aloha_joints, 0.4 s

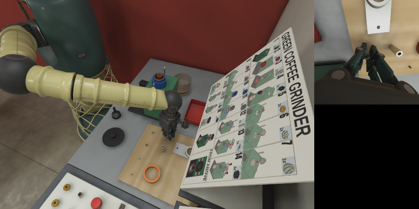R joints 102 3 64 75 -71 -69 54, 805 177 809, 0 0 -100, 19 -98 0, 10. Torso joints 560. Camera 1130 -86 1491, -56 35 -75, 55 84 -2
[1.777, 0.059, 1.114, 1.306, -1.235, -1.211, 0.945, 0.09, 0.560]

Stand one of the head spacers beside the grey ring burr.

[1.781, 0.060, 1.115, 1.308, -1.232, -1.213, 0.945, 0.00, 0.561]
